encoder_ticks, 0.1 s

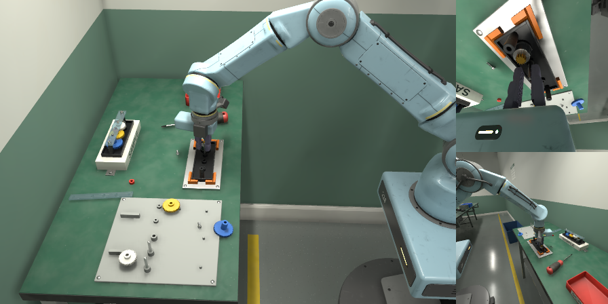R joints 22 51 13 80 -28 59 -96, 649 -150 42, 0 0 -100, -97 26 0, 14. Torso joints 438. Base. Camera 555 698 741, 3 -76 -65, -100 -4 0
2294,2626,2192,2959,1727,2719,952,14,438,0,0,2048

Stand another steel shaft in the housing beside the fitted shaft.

2294,2626,2192,2959,1727,2719,952,15,438,0,0,2048
